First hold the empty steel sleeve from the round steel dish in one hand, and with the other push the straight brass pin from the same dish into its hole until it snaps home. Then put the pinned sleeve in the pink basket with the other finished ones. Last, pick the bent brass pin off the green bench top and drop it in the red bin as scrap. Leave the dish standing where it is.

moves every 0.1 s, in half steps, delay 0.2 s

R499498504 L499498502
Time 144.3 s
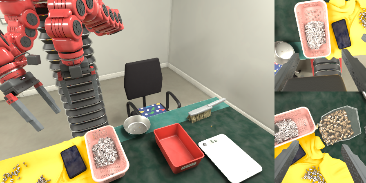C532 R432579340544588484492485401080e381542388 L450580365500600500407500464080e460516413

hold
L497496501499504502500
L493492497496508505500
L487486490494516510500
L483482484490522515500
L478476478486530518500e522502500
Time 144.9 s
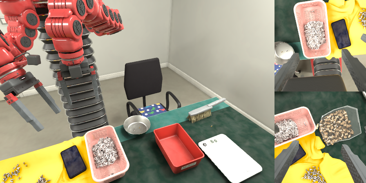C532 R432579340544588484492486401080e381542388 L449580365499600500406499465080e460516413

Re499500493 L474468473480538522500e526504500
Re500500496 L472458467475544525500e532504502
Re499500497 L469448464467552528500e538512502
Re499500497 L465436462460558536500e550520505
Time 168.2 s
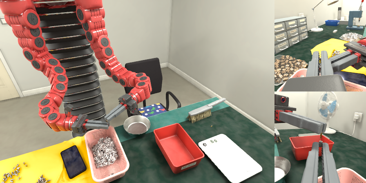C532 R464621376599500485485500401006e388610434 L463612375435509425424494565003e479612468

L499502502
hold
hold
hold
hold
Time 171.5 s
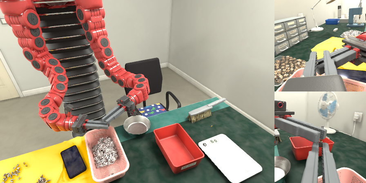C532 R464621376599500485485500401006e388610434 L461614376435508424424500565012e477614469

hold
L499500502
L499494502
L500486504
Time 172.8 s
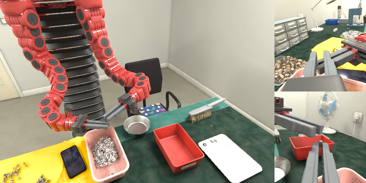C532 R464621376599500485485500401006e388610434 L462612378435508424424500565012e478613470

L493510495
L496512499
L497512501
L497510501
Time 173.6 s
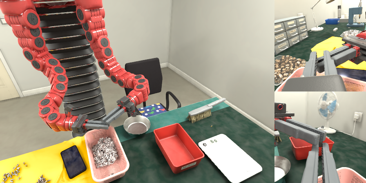C532 R464621376599500485485500401006e388610434 L461615376435508424424500565012e477614469

L506474513
L506480511
L503488508
hold
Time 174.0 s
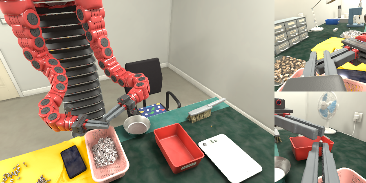C532 R464620376599500485485500401006e388610434 L462613377435509424424500565012e477614469

hold
hold
L495502496
L491508490
L491512490
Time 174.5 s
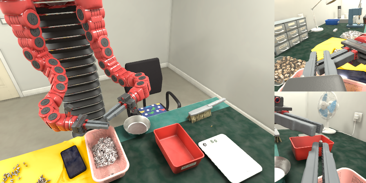C532 R464621376599500485485500401006e388610434 L462612378435508424424500565012e478613470

L493514495
L496516499
L497516501
L497512501
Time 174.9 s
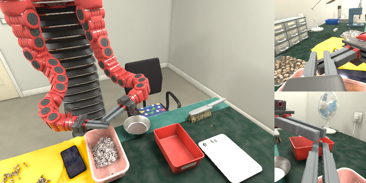C532 R464621375599500485485500401006e388610434 L461614376435508424424500565012e477614468

hold
L499494502500500500500
L499484504
L503476508
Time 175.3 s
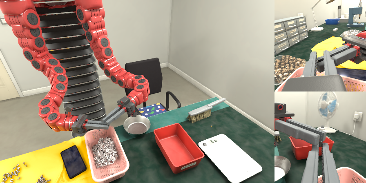C532 R464621376599501485485500401006e388610434 L461616376435508424424500565012e477614468

L506474513
L508480512
hold
hold
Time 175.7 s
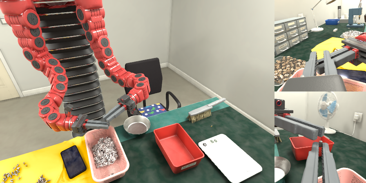C532 R464620376599500485485500401006e388610434 L462613377435508424424500565012e477614469

hold
L497496501
hold
L501494507
L509490514
L527486528504498501500
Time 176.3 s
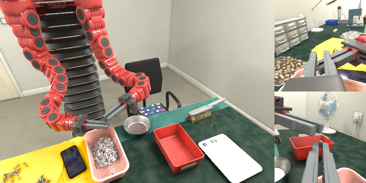C532 R464621376599500485485500401006e388610434 L462612378435508424424500565012e478613469

L552480542508492501500
R497498501499502502500 L587482548520480504500e542480556
R495500502502502505500 L617488542536464508500e549468565
R490506503504504510500 L639496534549450511503e556452565
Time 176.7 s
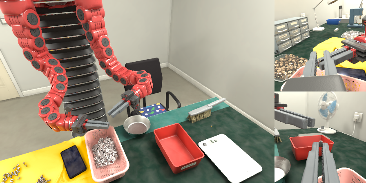C532 R464621375599500485485500401006e388610434 L468610382437510423422498563012e480613472

R483512504508508518500 L650498528556442511500
R478518506510510528500 L654502529558438510500
R471522508514512536500 L656504530560438511500
R467526506515514538500 L655502532560438511500
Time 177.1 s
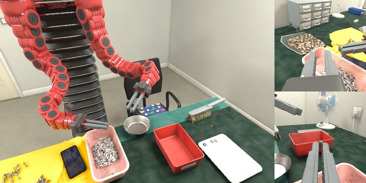C532 R463622376598507483483502402006e389609436 L490610388458530414409480537015e488606483

R465528506516516541500 L655504534560438511500
R467532506518516542500 L656504536559434509500
R471534508517518543500 L659500538557432508500
R473536504517518543500 L660498540549426502500
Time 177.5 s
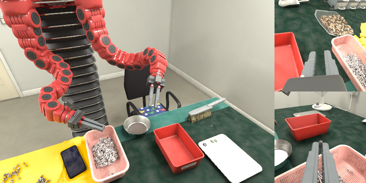C532 R458626377593529477474505403006e392604442 L516611392484556419405468496015e499592486

R478536502515518543500 L663492539538422498500
R483536500515518543500 L662494541528416490500
R487538499515520543500 L662490541521414485500e500468440
R490540498515520543500 L660488540518414481500
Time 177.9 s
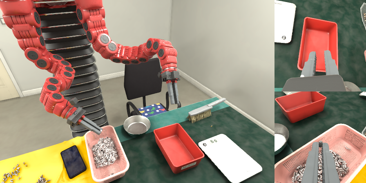C532 R454632377580553472464507407006e396600445 L542611398512576436417473452015e506578481

R493542495513522542500 L660488542518412481500
R497536492512520539500 L655490545517414483500e485470376
R496532494510518534500 L646488545517416483500e489466356
R495526496508514529500 L629492545517422483500e493460351
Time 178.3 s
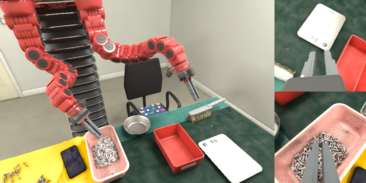C532 R453639377562572470452505412005e401597446 L569610404544579457447485417015e506572470

R496516499504510521500 L605494538517432485500e501448358
R496510500503508514500 L584496532516444487500e508432378
R496506500 L562494523513458488500e515424403
L544492513512470492500e523426432
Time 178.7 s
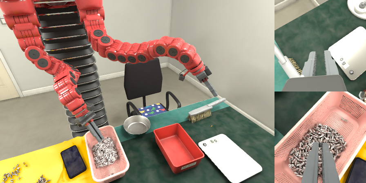C532 R453644376547583469445500416005e406595444 L592609411562577486486494401015e506565448

L526490506509482493500e519448458
hold
hold
R497496501
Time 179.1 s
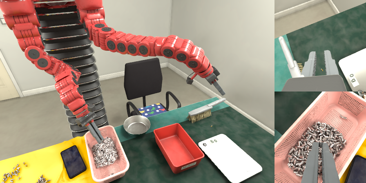C532 R452645376545584469444500417005e407594444 L600609414566575502503499400015e509554435

L494498500
hold
R499500502 L496496500
R500508500
R503520497 L497496503
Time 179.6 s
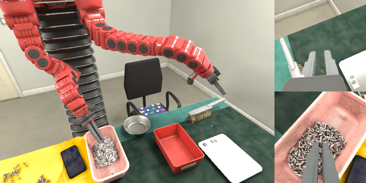C532 R452644376545584469444500417005e407594444 L600608413567575503504500400015e509553434

R509538495
R511552494
R513564490
R513564490
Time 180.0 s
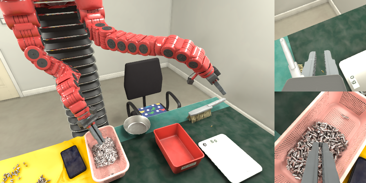C532 R454649375545584469444500417005e407595443 L600608413567575503504500400015e509553434

R512554492
R508540497
R503524497
R500512500500500500510
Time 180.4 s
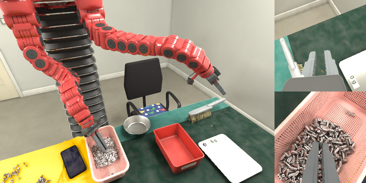C532 R456659373545584469444500417005e405600441 L600608413567575503504500400015e509553434

R500504500
hold
hold
R496494500
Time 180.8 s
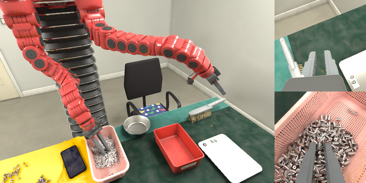C532 R457662373545584469444500417015e405601440 L600608413567575503503500400015e509553434

R495486502
R491470505
R486448509
R485424511497500497500
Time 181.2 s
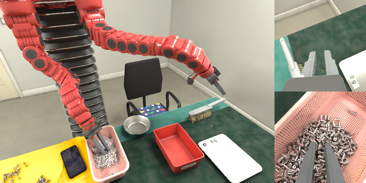C532 R456661373545584469444500417015e405601440 L600608413567575503504500400015e509553434

R486400507490502492500e509472532
R495390502484504487500e508474540
R505392493475508481500
R512402487471510480500
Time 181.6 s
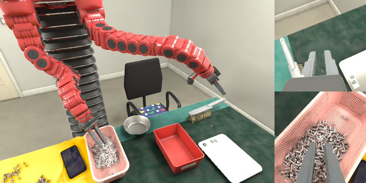C532 R454648374547582466443499418015e406597444 L600608413567575503504500400015e509553434

R514416486471510480500
R513432490476506484500
R509450493481504488500
R505466493488504491500
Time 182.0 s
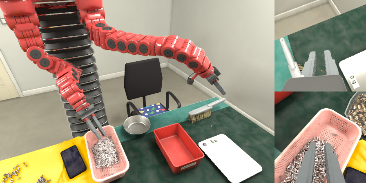C532 R456633372553571453439493421015e407594451 L600608413567575503504500400015e509553434

R501482496493502495500
hold
hold
R497496501
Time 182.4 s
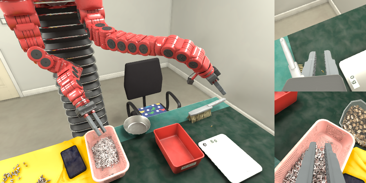C532 R457628371555565448438491422015e407593455 L600608413567575503504500400015e509553434

hold
hold
hold
hold
